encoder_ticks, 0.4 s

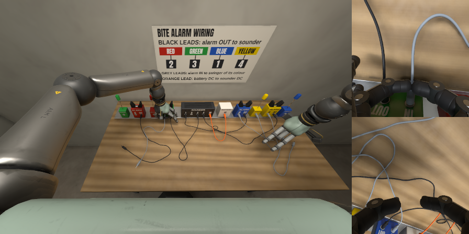R joints 106 88 -111 101 -78 6 -26, 428 -515 128, 10 14 -99, -64 76 5, 24, tips 0 -22 129, 23 102 130, 0 20 130, -23 103 129. L joints 87 16 -106 71 -68 6 56, 600 69 44, 0 -10 -99, 2 99 -10, 0, tips 0 11 129, 23 -77 145, 0 -6 131, -23 -77 145. Torso joints 791. Base. Head 0 52. Camera 127 -3 662, 62 0 -79, 0 -100 0
3258,3045,787,3195,1159,2121,1747,24,0,-22,129,23,102,130,0,20,130,-23,103,129,3042,2228,843,2859,1271,2116,2680,0,0,11,129,23,-77,145,0,-6,131,-23,-77,145,791,0,0,2048,2047,2637

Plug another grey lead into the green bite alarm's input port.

3257,3041,786,3191,1161,2122,1747,24,0,-22,129,23,102,130,0,20,131,-23,103,129,3043,2241,846,2882,1292,2078,2691,0,0,-4,119,23,-77,146,0,18,112,-23,-77,145,792,0,0,2048,2045,2637
